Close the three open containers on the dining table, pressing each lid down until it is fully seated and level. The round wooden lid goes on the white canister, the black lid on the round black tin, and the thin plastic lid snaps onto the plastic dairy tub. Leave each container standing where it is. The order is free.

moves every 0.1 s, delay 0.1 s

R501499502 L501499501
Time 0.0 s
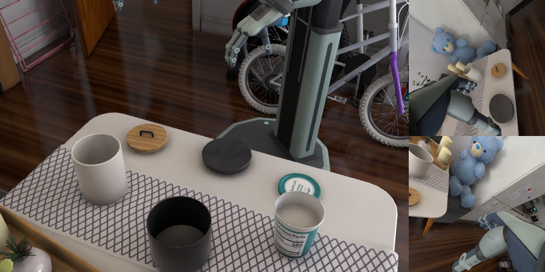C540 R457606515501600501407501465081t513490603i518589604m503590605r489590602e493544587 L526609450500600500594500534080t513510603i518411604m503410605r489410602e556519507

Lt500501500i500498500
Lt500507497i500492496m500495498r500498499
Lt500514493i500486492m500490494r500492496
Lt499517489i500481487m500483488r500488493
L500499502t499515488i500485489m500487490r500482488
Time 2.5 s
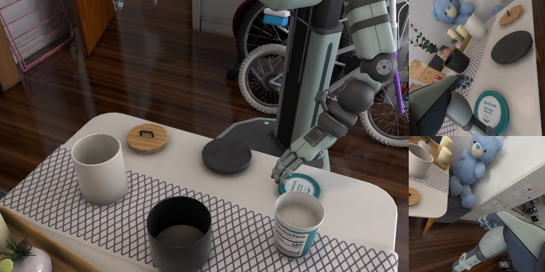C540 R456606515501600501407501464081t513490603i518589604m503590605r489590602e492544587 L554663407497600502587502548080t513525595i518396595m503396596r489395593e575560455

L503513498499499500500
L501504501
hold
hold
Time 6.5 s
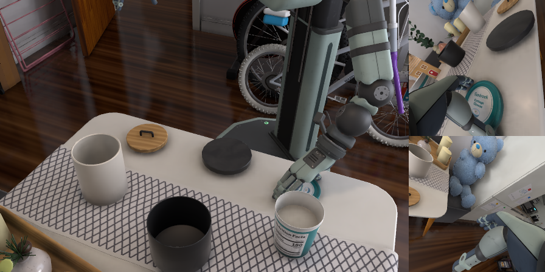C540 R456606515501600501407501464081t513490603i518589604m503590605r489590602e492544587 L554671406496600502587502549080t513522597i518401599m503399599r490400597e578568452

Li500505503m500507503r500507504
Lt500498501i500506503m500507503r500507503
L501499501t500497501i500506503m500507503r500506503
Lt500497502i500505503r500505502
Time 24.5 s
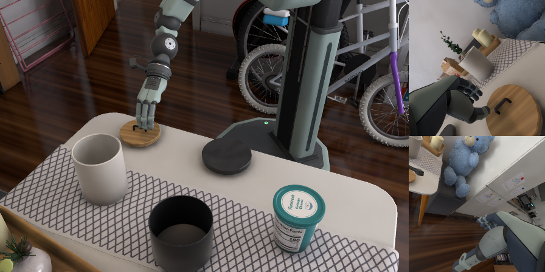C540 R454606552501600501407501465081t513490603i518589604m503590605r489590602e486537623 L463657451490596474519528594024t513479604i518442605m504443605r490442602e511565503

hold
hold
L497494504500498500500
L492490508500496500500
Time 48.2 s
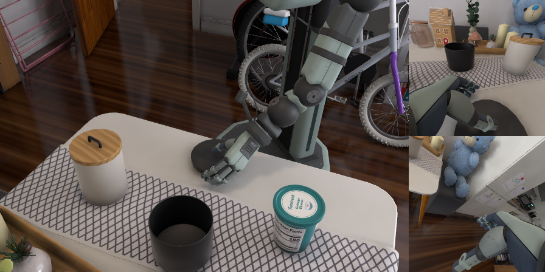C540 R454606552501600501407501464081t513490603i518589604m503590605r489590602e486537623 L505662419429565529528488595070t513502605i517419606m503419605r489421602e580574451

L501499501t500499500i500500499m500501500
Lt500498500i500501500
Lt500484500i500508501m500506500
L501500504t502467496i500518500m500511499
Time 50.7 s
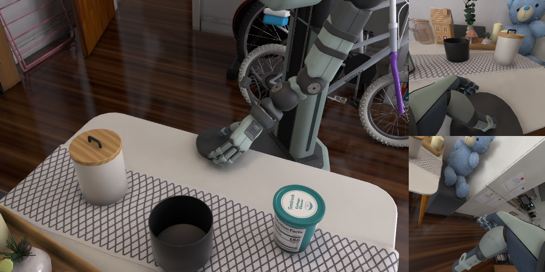C540 R454606552501600501407501465081t513490603i518589604m503590605r489590602e486537623 L509661436428563529527487595066t513500605i517421605m503421605r489421602e583568452

L506475505509491506500
L509482510510489507500
L512491514511488508500e503495502
L514496517511488508500e500500500
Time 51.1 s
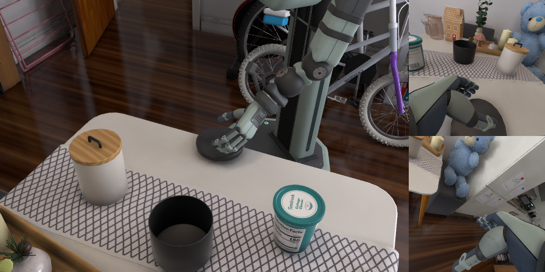C540 R454606552501600501407501465081t513490603i518589604m503590605r489590602e486537623 L512652439417550525512473596066t513500605i517421605m503421605r489421602e584562455

L515498519511489508500e503503499
L514498520511489508500e503506498
L514498519511488508500e502508497
L514499519511488507500e506510497
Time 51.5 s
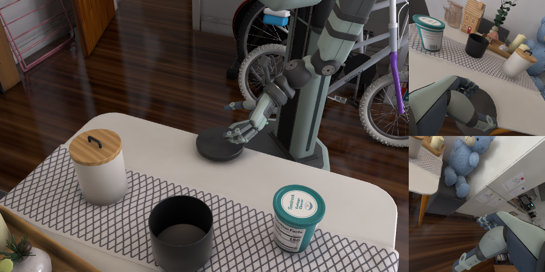C540 R454606552501600501407501464081t513490603i518589604m503590605r489590602e486537623 L517651446409538518501459591066t513500605i517421605m503421605r489421602e585564454

L514499519511489508500
L514499518511489508500
L513500517511489508500
L511501516511488508500
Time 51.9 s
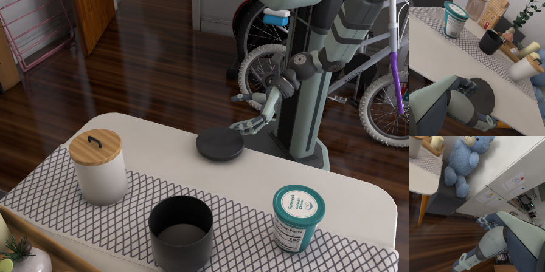C540 R454606552501600501407501465081t513490603i518589604m503590605r489590602e486537623 L524651454403524505490442581066t513500605i517421605m503421605r489421602e590571453

L509503515511488508500
L508505513511489508500
L508506512511489508500
L506507510511489507500
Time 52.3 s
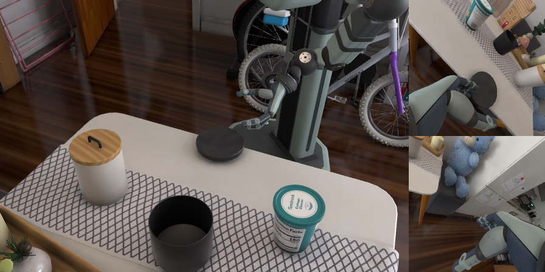C540 R454606552501600501407501465081t513490603i518589604m503590605r489590602e486537623 L527652458401514493485429569066t513500605i517421605m503421605r489421602e598583453

L505508509511488507500
L504509508511488508500
L503510507511489508500
L502511505511489508500
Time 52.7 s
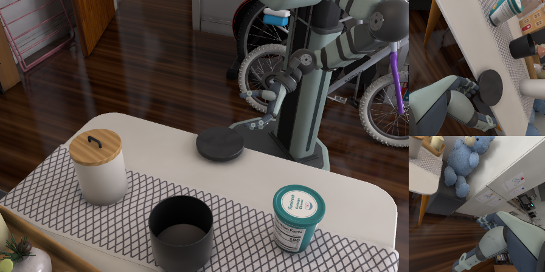C540 R454606552501600501407501464081t513490603i518589604m503590605r489590602e486537623 L529657461403505475483415550066t513500605i517421605m503421605r489421602e604595455

L502512504511488508500
L502512504511488507500
L501512503511488507500
L500512503511489508500e511521512
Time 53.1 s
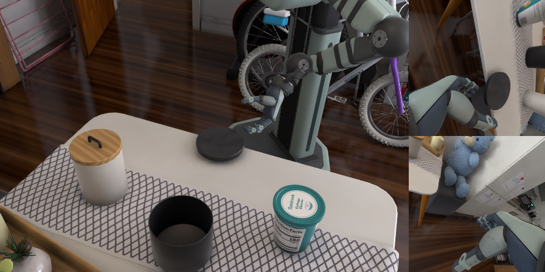C540 R454606552501600501407501465081t513490603i518589604m503590605r489590602e486537623 L530662462408500460485407533066t513500605i517421605m503421605r489421602e609606459

L499512502511489508500e511520513
L498510500511488507500e506516510
L495508498511489507500
L494508497510490507500
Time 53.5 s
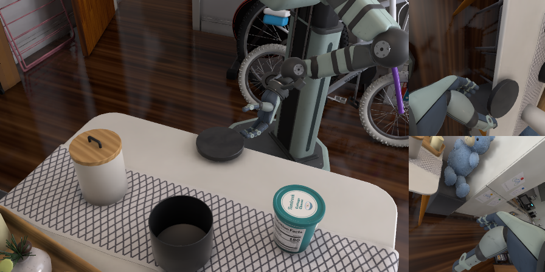C540 R454606552501600501407501465081t513490603i518589604m503590605r489590602e486537623 L529668461418499442493401512066t513500605i517421605m503421605r489421602e612613464

L493505496508491506500
L493503496506493504500
L495501497505495503500
L498500498
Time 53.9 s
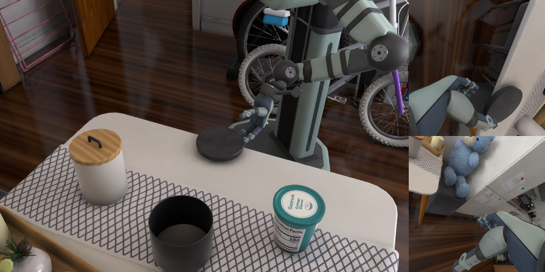C540 R454606552501600501407501465081t513490603i518589604m503590605r489590602e486537623 L526670459425499434499400502066t513500605i517421605m503421605r489421602e611616464

hold
hold
hold
hold
L500499502
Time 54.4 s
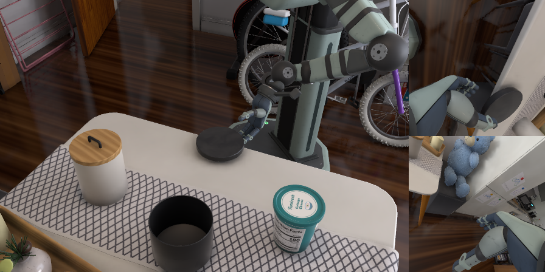C540 R454606552501600501407501464081t513490603i518589604m503590605r489590602e486537623 L526670458426500433500400500066t513500605i517421605m503421605r489421602e610615464

L500500502
hold
hold
hold
L497499498t500497500i500503500m500503500r500503500
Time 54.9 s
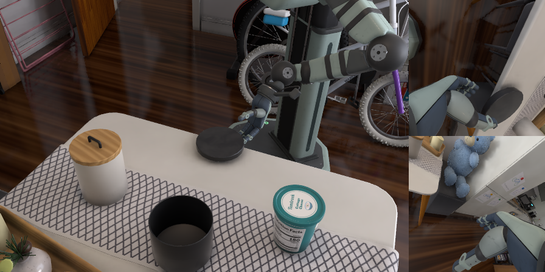C540 R454606552501600501407501465081t513490603i518589604m503590605r489590602e486537623 L526670458426500433500400500066t513500605i517421605m503421605r489421602e610616464

L493498493501500500500t500493500i500506500m500507500r500507500
L491498491t500490500i500509500m500510500r500510500e497490493
L492498492t500489500i500511500m500511500r500511500e499495497
L494498493t500496500i500502500m500501500r500505500e499496498
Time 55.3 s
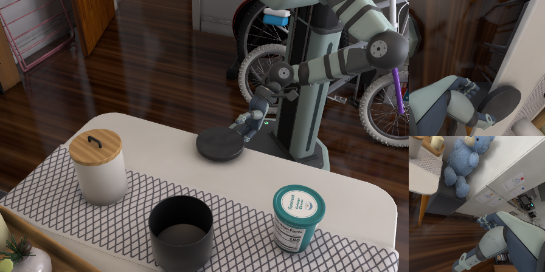C540 R454606552501600501407501465081t513490603i518589604m503590605r489590602e486537623 L522670455426500433500400499051t513492605i517429605m503429606r489429602e609613462

L495498495t501482498i500510499m500505499r500504500
L497499497t500500499i500502500m500503500
L498499498t500499500m500502500r500502500e501501501
L499499500i500499500m500501500
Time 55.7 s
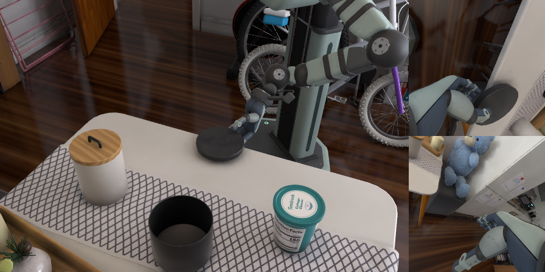C540 R454606552501600501407501464081t513490603i518589604m503590605r489590602e486537623 L520669452426500433500400499035t513483604i517436605m503435605r489434602e609612461

hold
Lt500501500
hold
Lt500498500i500501500m500502500r500502500
Lt500495500i500505500m500505500r500505500
Lr500505500
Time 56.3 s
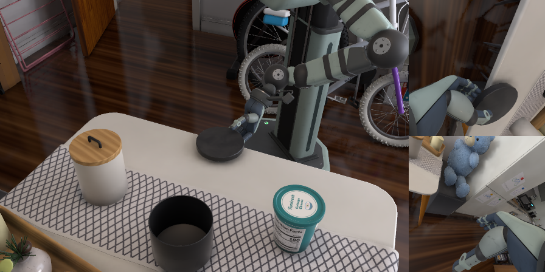C540 R454606552501600501407501465081t513490603i518589604m503590605r489590602e486537623 L520669452426501433500400499037t513485604i517436605m503436605r489435602e609612461

Lt500496500i500505500m500505500r500506500
Lt500496500i500504500m500505500r500506500
Lt500496500i500504500m500505500r500506500
Lt500496500i500504500m500505500r500506500
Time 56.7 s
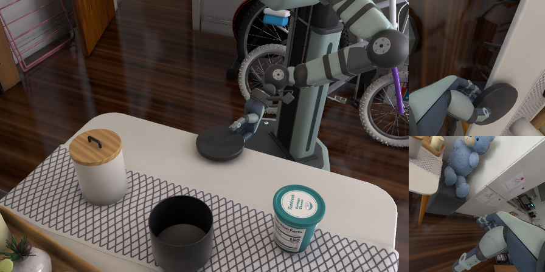C540 R454606552501600501407501465081t513490603i518589604m503590605r489590602e486537623 L520669452426501433500400499025t513480604i517442605m503442605r489443602e609612461

Lt500496500i500505500m500505500r500506500
Lt500496500i500505500m500505500r500506500
Lt500501500i500505500m500505500r500501500
Lt500495499i500502500m500501500r500502499
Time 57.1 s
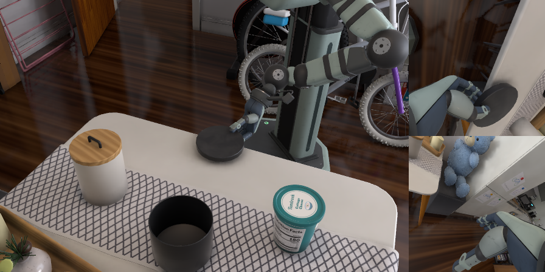C540 R454606552501600501407501465081t513490603i518589604m503590605r489590602e486537623 L520669452426501433500400499018t513478605i517447605m503447606r489448603e609612461

Lt501486496i500505498m500502498r501503499
Lt502477492i500509496m500504497r501504499
Lt502476491i500511495m500506497
Li499512496r500504498
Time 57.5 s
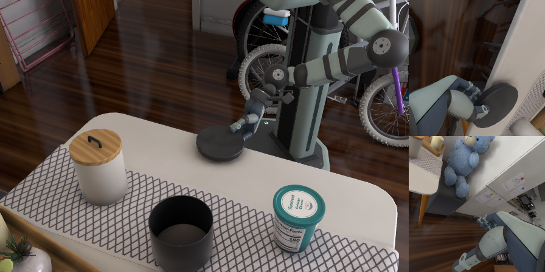C540 R454606552501600501407501465081t513490603i518589604m503590605r489590602e486537623 L520669452426501433500400499016t514476604i518447605m503447605r490449603e609612461

Lm500507498r500505498
hold
Lt501479492r501504499
hold
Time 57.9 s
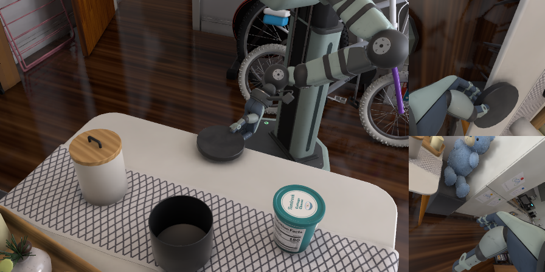C540 R454606552501600501407501465081t513490603i518589604m503590605r489590602e486537623 L520669452426501433500400500015t514475604i517447605m503447606r489450602e609612461

hold
L501497501
L501494501
L500488502
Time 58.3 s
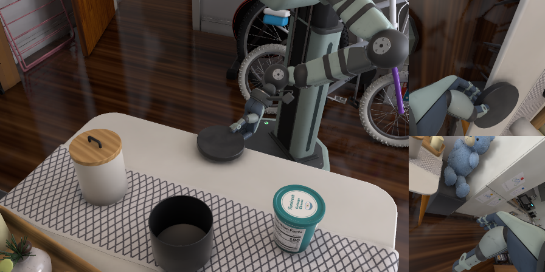C540 R454606552501600501407501465081t513490603i518589604m503590605r489590602e486537623 L520668452426501433500400499015t514475604i517447605m503448606r490450602e609611461

L500481501
L499472495i500514495m501507496r500503499
L497465490
L494468483499499500500e455417483
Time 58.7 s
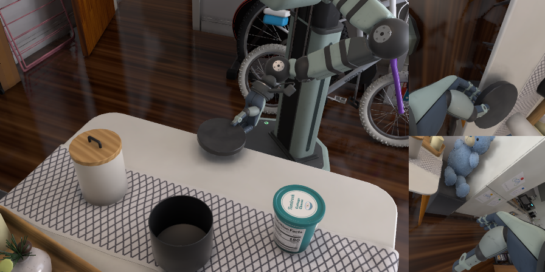C540 R454606552501600501407501465081t513490603i518589604m503590605r489590602e486537623 L520659451426501433500400499015t514475604i517447605m503448605r490450602e599589453

L493474475499497501500t499479492m501507497e461429497
L495475468500496501500e459432508
L494475465500497500500e462440514
L491477462500496500500
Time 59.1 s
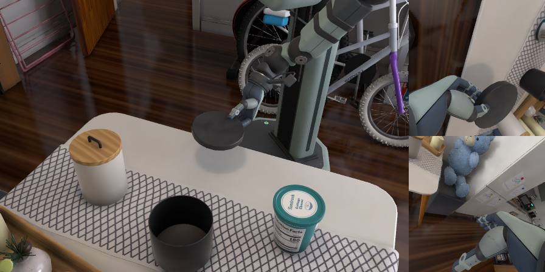C540 R454606552501600501407501465081t513490603i518589604m503590605r489590602e486537623 L516647438428500431500400500015t514475604i517447605m504448605r489451602e582559455

L490481460501496500500
L491485457501497500500
L490489457500497500500
L490493457
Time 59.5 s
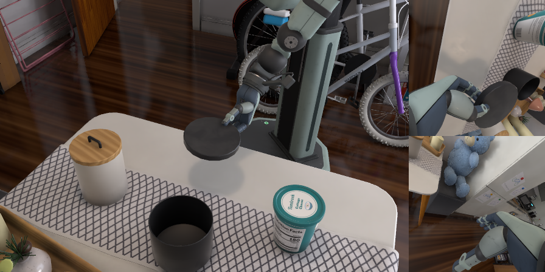C540 R454606552501600501407501465081t513490603i518589604m503590605r489590602e486537623 L511640420431500428500400500015t514475604i517447605m504448605r489451602e578553458

L489496456500498500500
L489498456e495517492
L489500456500498500500
L491501459
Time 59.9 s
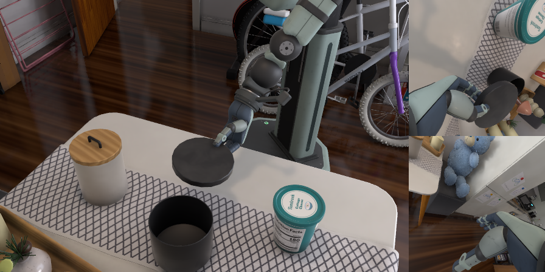C540 R454606552501600501407501465081t513490603i518589604m503590605r489590602e486537623 L506639399433500426500400499015t514475604i517447605m504448605r489451602e576559455

L492501465500499501500t498479492
L494500474499499501500
L496499483499499500500
L498498491
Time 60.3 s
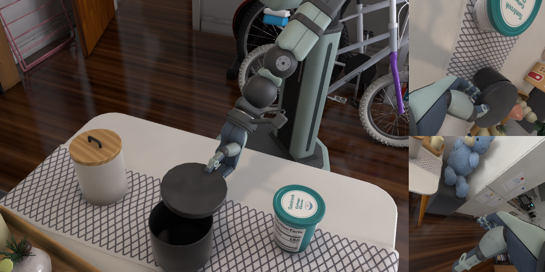C540 R454606552501600501407501464081t513490603i518589604m503590605r489590602e486537623 L502640385434500424500400500015t513475604i517447605m504447605r489451602e571564454

L500498497
hold
hold
L500499502
L499501501500500499500
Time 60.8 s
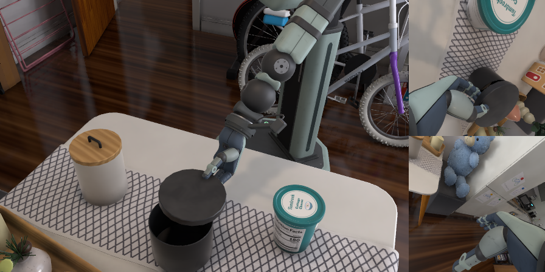C540 R454606552501600501407501465081t513490603i518589604m503590605r489590602e486537623 L502640383435500424500400500015t513475604i517447605m504447605r489451602e570565454

L498502501499500498500
L498503501499500497500
L497502501499500497500
L498503501499500497500
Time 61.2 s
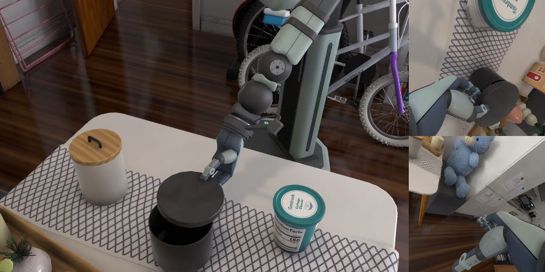C540 R454606552501600501407501465081t513490603i518589604m503590605r489590602e486537623 L501641383435502424497400501015t513475604i517447605m504447605r489451602e567566454

L498503501499500498500
L499503501
L500502501
L501503501
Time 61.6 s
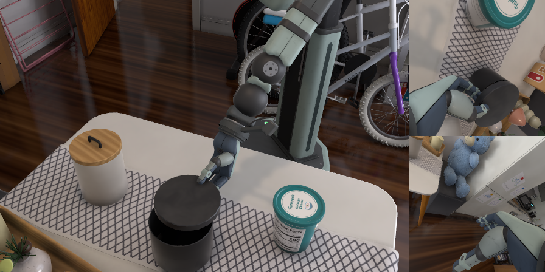C540 R454606552501600501407501465081t513490603i518589604m503590605r489590602e486537623 L499643383435503424494400502015t513475604i517447605m504447605r489451602e565567454

L501503501
L501503501
L501503502500500499500
L501502502
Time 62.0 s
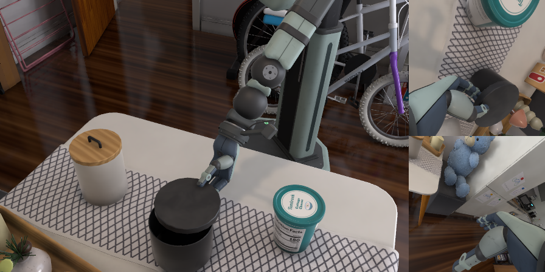C540 R454606552501600501407501464081t513490603i518589604m503590605r489590602e486537623 L500645382435503424494400502015t513475604i517447605m504447605r489451602e564568454

L501501501
L501501501
L501501501
L500501502
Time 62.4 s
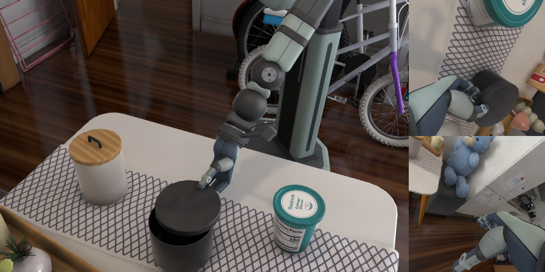C540 R454606552501600501407501465081t513490603i518589604m503590605r489590602e486537623 L500647383435503424493400501015t513475604i517447605m504447605r489451602e564569454

L500502502
L501498501
L501498501
hold
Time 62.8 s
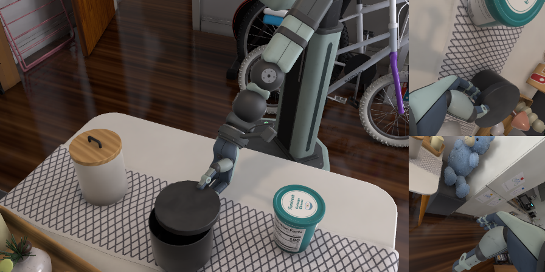C540 R454606552501600501407501465081t513490603i518589604m503590605r489590602e486537623 L500647383435503424493400502015t513476604i517448605m504448605r489451602e563569454

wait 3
Lt500482494i500511496m500506497r500501500
Lt500492498i500505499m500503499
Lt500501500i500499500m500499500r500499500
hold
Li500499500m500499500r500498500
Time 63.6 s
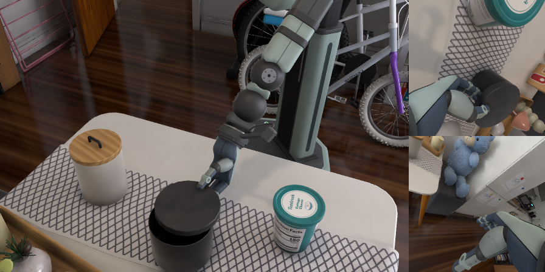C540 R454606552501600501407501465081t513490603i518589604m503590605r489590602e486537623 L499647383435503424493400502019t513478604i517446605m504446605r489451602e563569454

Lt500500499m500499500r500498500
Lt500502500i500498500m500498500r500497500
Lt500506500i500494500m500494500r500493500
Lt500509501i500491500m500491500r500490500
Lt500510500i500489500m500489500r500489500
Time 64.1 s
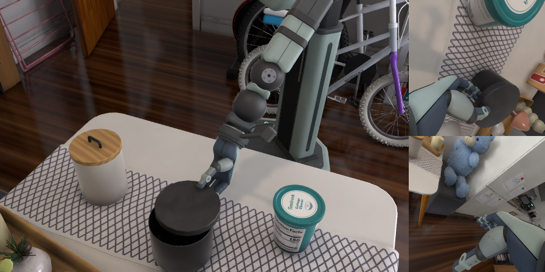C540 R454606552501600501407501465081t513490603i518589604m503590605r489590602e486537623 L499647383435503424493400502029t513483604i517440606m504441606r489444602e563569454

Lt500510500i500489500m500488500r500488501
Lt500511500i500489500m499488500r500486500
Lt500511500i500488500m499488500r500485500
Lt500512500i500488500m500489500r500486500
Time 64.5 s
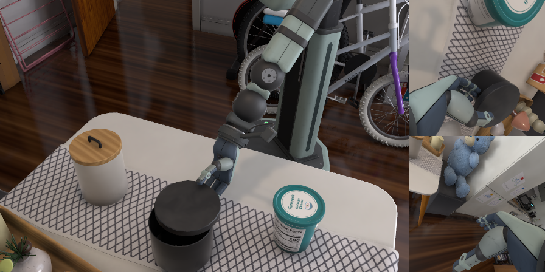C540 R454606552501600501407501465081t513490603i518589604m503590605r489590602e486537623 L499647383435503424493400502053t513494605i517428606m504428606r489430602e563569454

Lt500512500i500489500m500489500r500487500
Lt500511499i500490499m500489500r500489500
Lt500508498i500493498m500491499r500492499
Lt500504499r500495499
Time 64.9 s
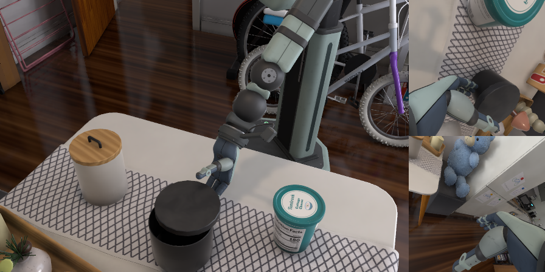C540 R454606552501600501407501465081t513490603i518589604m503590605r489590602e486537623 L499647383435503424493400502080t513508604i517414605m503414606r489413603e563569454

hold
Lm500499500
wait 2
L501498502
L505498507498501499500
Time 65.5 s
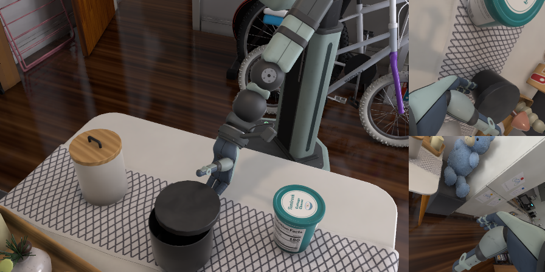C540 R454606552501600501407501465081t513490603i518589604m503590605r489590602e486537623 L499647383435503424493400502080t513511603i517414605m503410605r489410602e564569454

L509499512497502497500
L511497516495504495500
L512495517492507492500
L510493514491509490500
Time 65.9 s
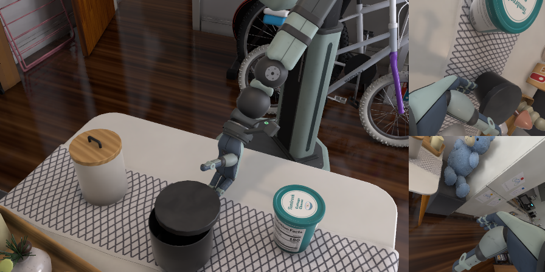C540 R454606552501600501407501464081t513490603i518589604m503590605r489590602e486537623 L504646389430503429486402510080t513511603i517414605m503410605r489410602e567565454

L507491509490510489500
L505490506489510488500
L504489505489510488500
L504489504489510488500
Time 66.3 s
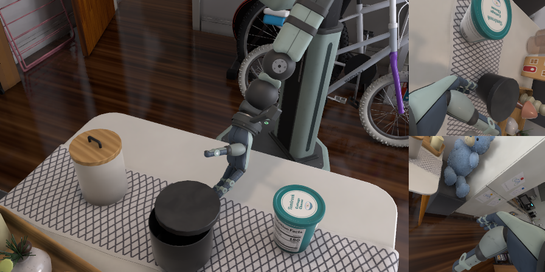C540 R454606552501600501407501465081t513490603i518589604m503590605r489590602e486537623 L506643391422505438473407527080t513511603i517414605m503410605r489410602e566559456

L504489504489510488500
L503489503489510489500
L503490503490510489500e488491507
L504490503490510488500
